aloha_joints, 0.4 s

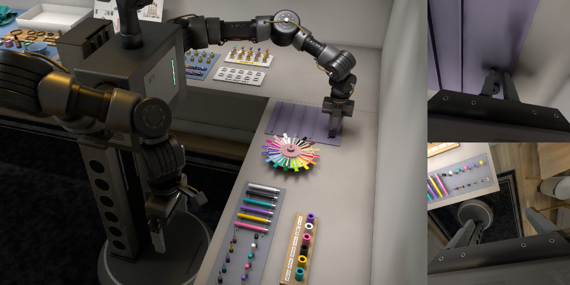R joints -8 137 5 124 -56 34 140, 369 -461 284, 0 0 -100, 0 -100 0, 110. L joints 94 26 -127 54 -62 23 34, 650 378 20, 0 0 -100, 100 3 0, 19. Torso joints 675. Base. Camera 692 -995 1023, -29 72 -63, 94 34 -3
[1.646, 0.455, -2.216, 0.945, -1.086, 0.400, 0.594, 0.17, -0.133, 2.383, 0.083, 2.167, -0.976, 0.585, 2.445, 1.00, 0.675, 0.000, 0.000, 0.000]

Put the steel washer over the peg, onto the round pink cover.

[1.638, 0.428, -2.231, 0.887, -1.086, 0.432, 0.573, 0.17, -0.134, 2.383, 0.083, 2.167, -0.976, 0.585, 2.444, 1.00, 0.675, 0.000, 0.000, 0.000]
